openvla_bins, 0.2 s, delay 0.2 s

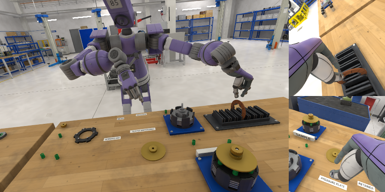R -15 9 642, 45 80 40, 7 41 -91, 10, tips 15 29 124, 15 64 126, 6 44 74, -10 40 66. L 441 -6 654, 9 90 42, -98 15 -10, 4, tips 15 -33 125, 15 -61 125, 6 -44 74, -10 -40 66. Base. Camera 440, -9 -91 -41

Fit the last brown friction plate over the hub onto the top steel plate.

128 128 128 128 128 128 24 128 128 128 128 128 128 128 128 128 128 128 128 129 133 130 128 128 128 12 128 128 128 128 128 128 128 128 128 128 128 128 128 128 128
